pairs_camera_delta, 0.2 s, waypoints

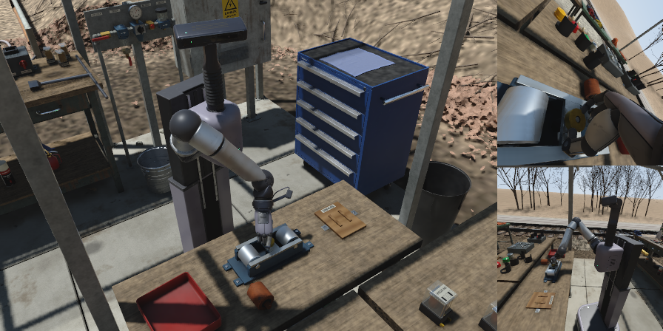R 60 245 1260, 5 80 60, -4 60 -80, 19, tips 14 16 91, 14 59 91, 5 38 52, -8 36 47. Base. Camera 1870, -4 -81 -59

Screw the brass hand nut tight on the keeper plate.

position x=+0 y=+0 z=+1 rotation rx=+1.3 ry=+29.7 rz=+22.1 grip=-15 thumb thumb_x=+0 thumb_y=+8 thumb_z=-3 index index_x=+1 index_y=-8 index_z=-3 middle middle_x=+0 middle_y=+0 middle_z=+0 ring ring_x=+0 ring_y=+0 ring_z=+0 | base forward=+0 left=+0 turn_left=+0.0
